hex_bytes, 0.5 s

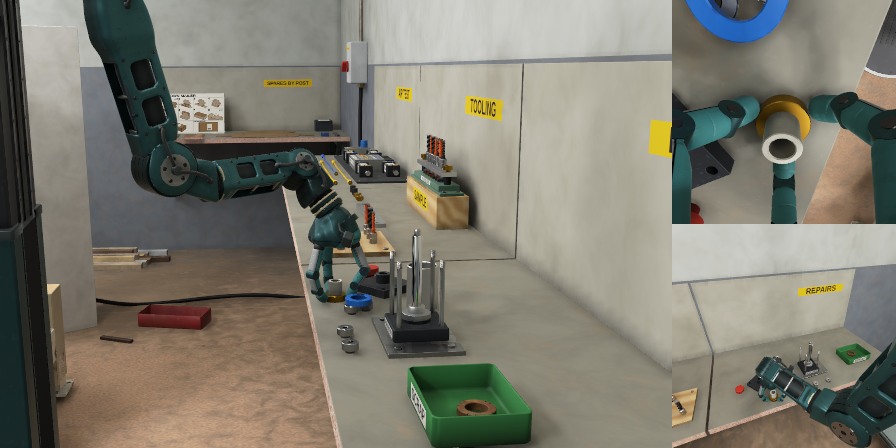R -5 416 1435, 0 100 0, -97 0 25, 43, tips 0 -30 153, 26 15 153, -26 15 153. Base. Camera 433, 0 20 98, 100 1 0

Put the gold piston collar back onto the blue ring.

800800800800800800DB68008947C474178F7A88C37997A7800800800
